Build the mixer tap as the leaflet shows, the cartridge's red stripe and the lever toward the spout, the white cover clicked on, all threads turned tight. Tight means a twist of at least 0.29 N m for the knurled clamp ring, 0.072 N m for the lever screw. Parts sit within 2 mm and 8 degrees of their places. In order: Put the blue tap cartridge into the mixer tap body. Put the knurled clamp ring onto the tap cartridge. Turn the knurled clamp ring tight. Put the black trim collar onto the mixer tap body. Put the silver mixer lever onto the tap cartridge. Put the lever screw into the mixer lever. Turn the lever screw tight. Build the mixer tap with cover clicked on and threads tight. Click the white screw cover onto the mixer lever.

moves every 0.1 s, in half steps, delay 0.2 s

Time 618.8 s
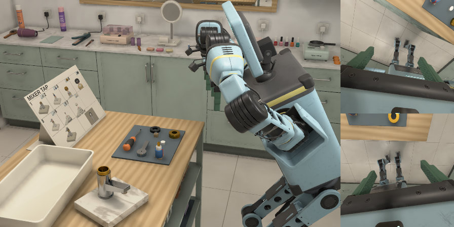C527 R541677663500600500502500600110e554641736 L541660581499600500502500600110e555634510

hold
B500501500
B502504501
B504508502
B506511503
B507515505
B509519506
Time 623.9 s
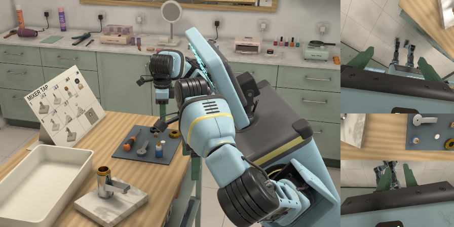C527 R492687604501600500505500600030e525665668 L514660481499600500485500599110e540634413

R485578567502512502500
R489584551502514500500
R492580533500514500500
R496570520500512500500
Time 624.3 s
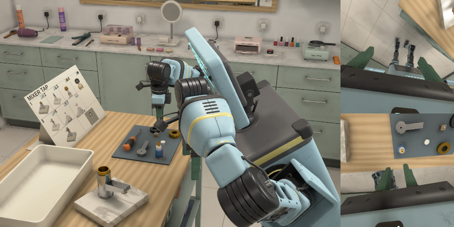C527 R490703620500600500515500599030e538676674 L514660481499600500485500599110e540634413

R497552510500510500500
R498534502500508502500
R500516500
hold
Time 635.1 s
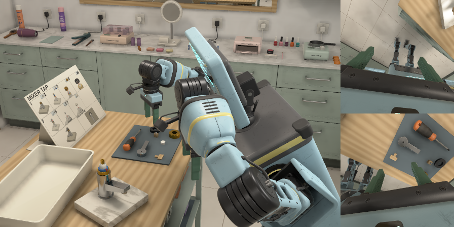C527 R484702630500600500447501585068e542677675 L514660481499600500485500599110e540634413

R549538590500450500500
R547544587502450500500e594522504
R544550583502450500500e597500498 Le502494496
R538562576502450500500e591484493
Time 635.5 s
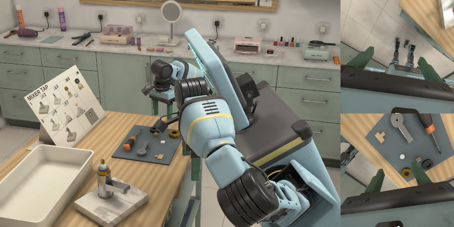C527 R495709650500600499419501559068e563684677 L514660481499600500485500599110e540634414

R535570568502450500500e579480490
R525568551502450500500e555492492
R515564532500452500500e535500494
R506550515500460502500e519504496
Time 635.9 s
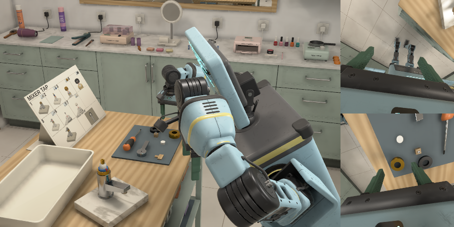C527 R504723665501600500403501525068e579682675 L514660481499600500485500599110e540634413

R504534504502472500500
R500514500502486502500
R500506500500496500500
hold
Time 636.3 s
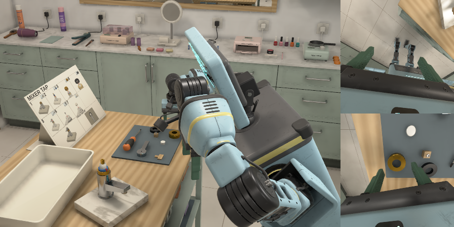C527 R505732668500600500400500499068e582682675 L514660481499600500485500599110e540634413

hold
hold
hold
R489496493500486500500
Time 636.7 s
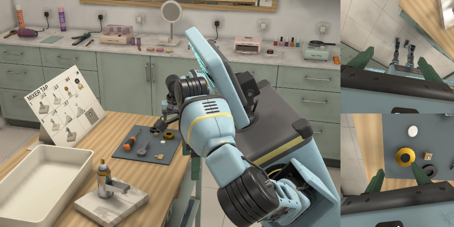C527 R505733668500600500400500499068e582682675 L514660481499600500485500599110e540634413

R475494485500468500500
R462498478500452500500
R455502473500440500500
R460504478500446500500e455504505
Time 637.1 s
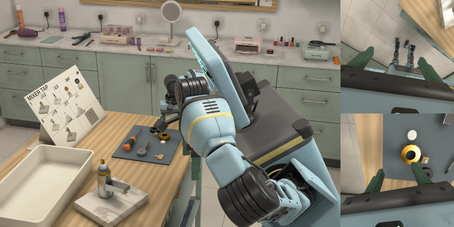C527 R502732666500600500401500483068e576681676 L514660481499600500485500599110e540634413

R473506485500462500500
R489504493500480502500
hold
hold
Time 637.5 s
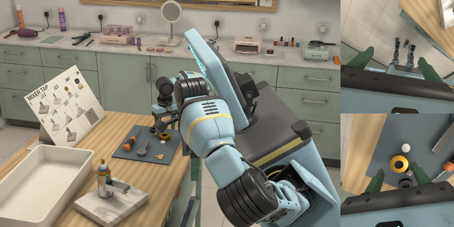C527 R494733662501600500413501450068e569682677 L513660481499600500485500599110e539635414

R500500500500500500500
R498502500
R498510500
R498522502
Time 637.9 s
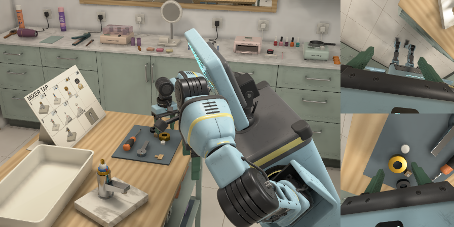C527 R494733662500600500414500449068e570682677 L514660481499600500485500599110e539635414

R498532502
R500536500
R500530500
R500522500
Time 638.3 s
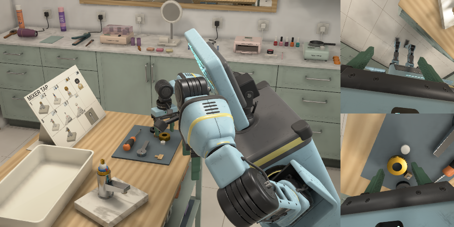C527 R494738662500600500414500449068e569681677 L514660481499600500485500599110e539635414

R500512500
hold
hold
hold
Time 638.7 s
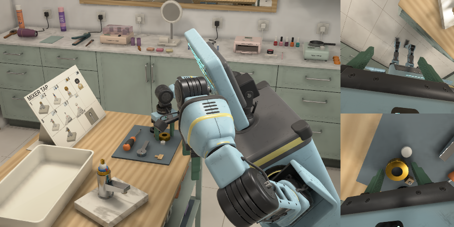C527 R494742662500600500414500449068e569681677 L514660481499600500485500599110e539635414

R500498500500500500460
R500500500500500500460
R500500500500500500460
R500500500500500500460
R500500500500500500490
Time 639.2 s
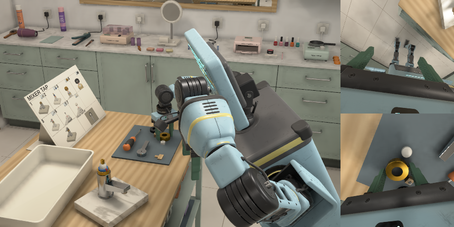C527 R494742662500600500414500449051e569681677 L514660481499600500485500599110e539635414

R500500500500500500490
R500490500500500500490
R500474500
R498450496500496500500
R495426487500488500500e488506501
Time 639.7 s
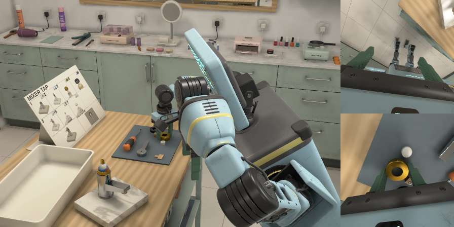C527 R494741662500600500414500449051e569681677 L514660481499600500485500599110e539635414

R487412470500478498500e472508503
R479410454500468498500
R472416439500462500500
R468426426500462500500
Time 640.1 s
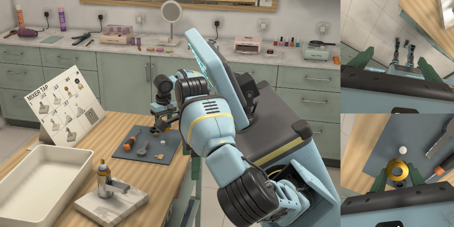C527 R492724658500600500421500439051e563681677 L514660481499600500485500599110e540634414

R464438420500462500500
R461448413500460498500
R459454409500462498500
R457460407500462500500
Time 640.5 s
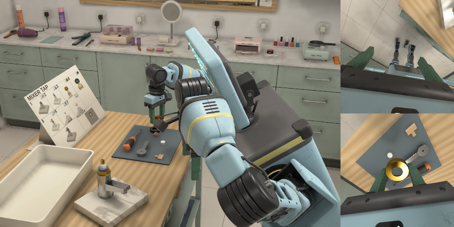C527 R484709642500600500442500419051e545679676 L514660481499600500485500599110e539634414

R456466405500462500500
R456470403500462500500
R456474403498462500500
R456476403498462502500
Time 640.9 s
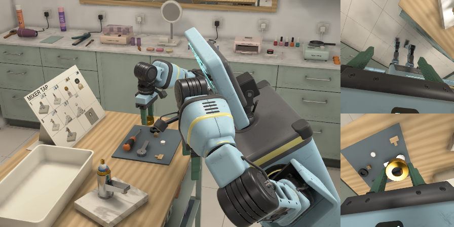C527 R475701622501600501467501405051e523675668 L514660481499600500485500599110e539634414

R456480401500460502500e424466440 Le500502500
R456484401500460500500e436446437
R456484401500462500500e443442432
R454488401500462502500e443456426
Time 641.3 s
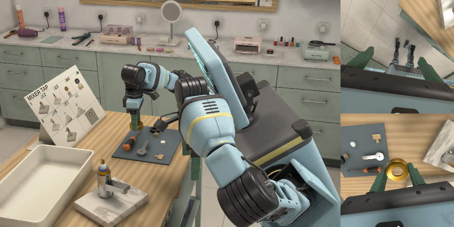C527 R464696600501600501497501400051e506668655 L514660481499600500485500599110e539635414

R454490401500462502500
R454494403498462500500
R454498401498462500500
R454500401500462502500e455490407
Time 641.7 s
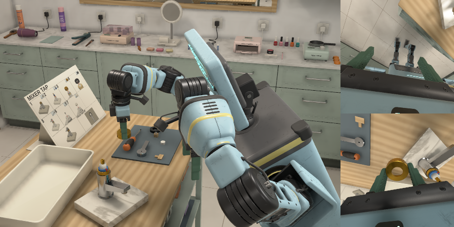C527 R454694579501600501526501403051e493661637 L514660481499600500485500599110e539635414

R459502409500462502500e465490412
R464504422500462502500e474496423
R472508441500466502500e480500438
R480510460498474500500
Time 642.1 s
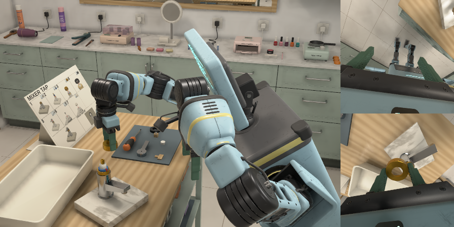C527 R445694559501600501552501415051e484659618 L514660481499600500485500599110e539635414

R488510479498484500500
hold
R500500500
hold
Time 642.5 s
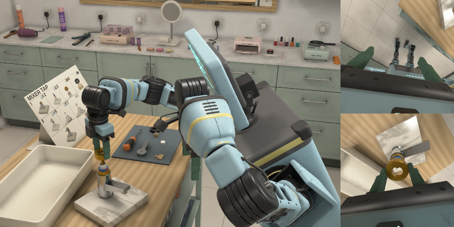C527 R441696551501600501566500425051e482660612 L514660481499600500485500599110e539635414

R500500500
R500502500
R500506500
R500510502
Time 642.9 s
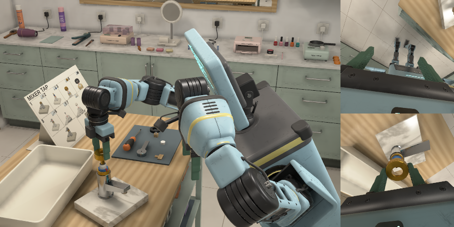C527 R441696551500600501566500425051e482660612 L514660481499600500485500599110e539635414

R502512502
R502512502
R500512500
R500512500
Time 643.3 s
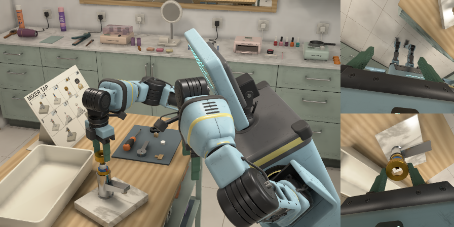C527 R441698551500600501566500425051e482661613 L514660481499600500485500599110e539635414

R500512500
R500510500
R500510500
R500510500
